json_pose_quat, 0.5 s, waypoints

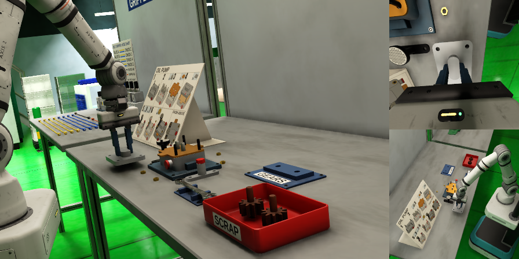R 355 328 50, 0 0 -100, -97 -26 0, 26. Camera 355 -971 301, 16 97 -17, 97 -18 -13
{"arm": {"position": [0.355, 0.328, 0.050], "rotation": [0.001, -0.793, 0.610, 0.001], "gripper": 0.026}}

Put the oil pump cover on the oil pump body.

{"arm": {"position": [0.400, 0.286, 0.116], "gripper": 0.000}}
